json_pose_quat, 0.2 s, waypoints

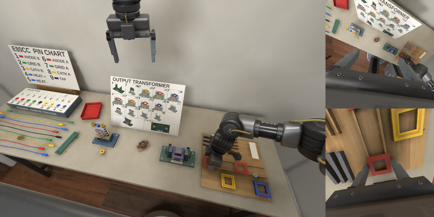R 454 -161 25, 0 0 -100, -100 0 0, 65. L 539 195 499, 0 0 -100, 24 -97 0, 110. Base. Camera 127 16 739, 65 13 -74, 20 -98 0
{"right": {"position": [0.454, -0.161, 0.025], "rotation": [0.001, 0.707, -0.707, -0.002], "gripper": 0.065}, "left": {"position": [0.539, 0.195, 0.499], "rotation": [0.001, 0.993, 0.120, 0.000], "gripper": 0.110}, "base": [0.000, 0.000, 0.000]}

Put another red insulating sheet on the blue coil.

{"right": {"gripper": 0.054}}
